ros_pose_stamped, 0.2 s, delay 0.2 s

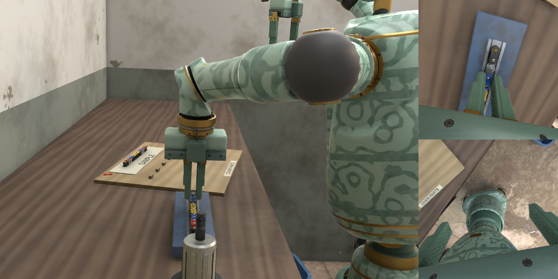R 394 -118 1172, 0 0 -100, 0 -100 0, 110. L 276 430 902, 5 -6 -100, -77 -64 0, 10. Camera -229 1091 1205, 57 -79 -23, -81 -59 5
right_pose: {position: {x: 0.3943, y: -0.1180, z: 1.1716}, orientation: {x: -1.000, y: 0.000, z: 0.001, w: 0.000}}
right_gripper: {position: 0.1100}
left_pose: {position: {x: 0.2763, y: 0.4297, z: 0.9021}, orientation: {x: 0.906, y: -0.422, z: 0.037, w: 0.017}}
left_gripper: {position: 0.0099}

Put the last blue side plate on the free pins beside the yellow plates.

right_pose: {position: {x: 0.3944, y: -0.1179, z: 1.1715}, orientation: {x: -1.000, y: 0.000, z: 0.001, w: 0.000}}
left_pose: {position: {x: 0.2756, y: 0.4298, z: 0.8970}, orientation: {x: 0.905, y: -0.422, z: 0.038, w: 0.016}}
left_gripper: {position: 0.0090}
